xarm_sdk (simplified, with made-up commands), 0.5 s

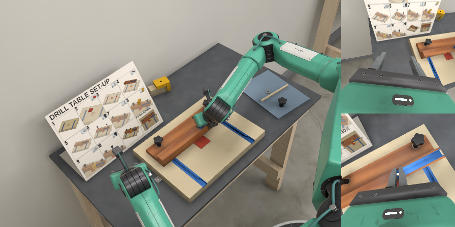R 581 -194 917, 41 -40 -82, -68 -73 1, 6. L 718 184 1019, 53 -52 -67, -71 -70 -2, 70. Base. Camera 251 759 2013, 31 -62 -72, -93 -37 -7
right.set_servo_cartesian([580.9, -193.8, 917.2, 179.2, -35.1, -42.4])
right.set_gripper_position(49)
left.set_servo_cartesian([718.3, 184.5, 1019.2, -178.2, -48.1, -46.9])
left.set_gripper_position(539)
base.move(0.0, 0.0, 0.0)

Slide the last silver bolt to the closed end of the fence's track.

right.set_servo_cartesian([583.4, -186.0, 917.4, 179.7, -35.1, -42.4])
right.set_gripper_position(3)
left.set_servo_cartesian([718.7, 184.9, 1018.8, -178.3, -48.1, -46.8])
base.move(0.0, 0.2, 0.0)
